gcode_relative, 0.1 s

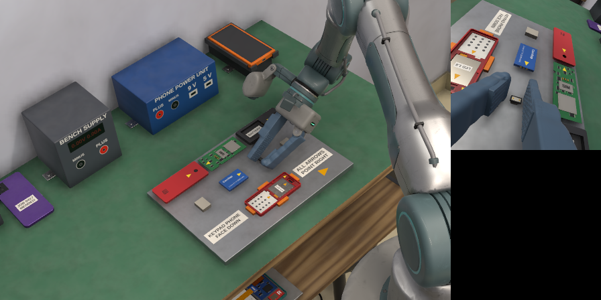R 548 -206 35, 18 80 -58, 98 -15 9, 22. Camera -180 618 1173, 50 -50 -71, -77 -64 -9

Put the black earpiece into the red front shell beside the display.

G91 G1 X0.0 Y-0.5 Z-0.5 A-0.2 B0.1 C0.0 S11.6
